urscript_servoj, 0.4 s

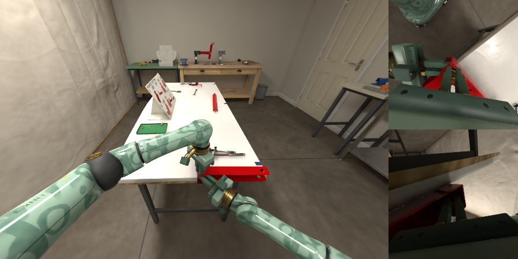R joints 29 32 -56 96 44 11 -16, 528 -34 37, 68 73 1, -73 68 -1, 10. L joints 81 2 -76 70 107 -116 51, 530 -23 71, 0 -1 -100, 79 61 0, 10. Torso joints 279. Base. Head 0 35. Camera 178 0 531, 82 0 -57, 0 -100 0
servoj([0.5125, 0.5628, -0.9718, 1.6672, 0.7756, 0.1922, -0.2826]) # right
rq_move(232) # right
servoj([1.4172, 0.0420, -1.3285, 1.2220, 1.8645, -2.0316, 0.8849]) # left
rq_move(232) # left
set_torso([0.279])
set_base([0.000, 0.000, 0.0000])
set_head([0.0010, 0.6118])

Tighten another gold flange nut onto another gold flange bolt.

servoj([0.5122, 0.5614, -0.9706, 1.6650, 0.7756, 0.1916, -0.2835]) # right
rq_move(255) # right
servoj([1.3976, 0.0336, -1.2935, 1.2078, 1.8502, -2.0605, 0.5329]) # left
rq_move(255) # left
